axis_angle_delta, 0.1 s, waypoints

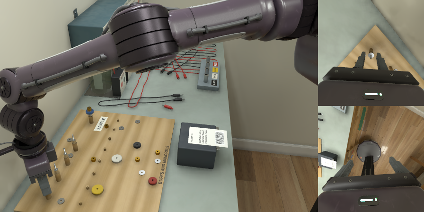R 300 -67 323, 0 0 -100, 0 -100 0, 110. L 151 759 62, 0 0 -100, 98 22 0, 34. Base. Camera -377 631 635, 78 -25 -58, -30 -95 1

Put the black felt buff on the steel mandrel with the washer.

right position: 0.0 -0.1 0.0; rotation: 0.75 -0.66 -0.04 0.1
left position: 0.0 0.0 1.5; rotation: -0.02 -0.16 -0.99 0.4
base: 0.0 0.0 0.0
